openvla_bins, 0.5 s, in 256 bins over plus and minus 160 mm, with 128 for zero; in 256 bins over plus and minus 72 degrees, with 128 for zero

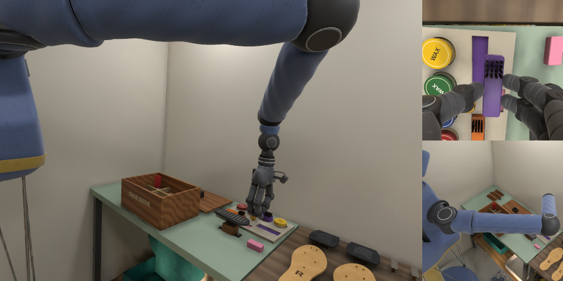R 185 265 830, -10 99 9, -69 0 -72, 22, tips 0 -23 176, 15 21 178, -15 22 177. Base. Camera 421, 7 -99 -11

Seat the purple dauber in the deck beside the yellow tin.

148 156 131 128 128 128 12 128 128 128 128 128 128 128 128 128 128 128 128
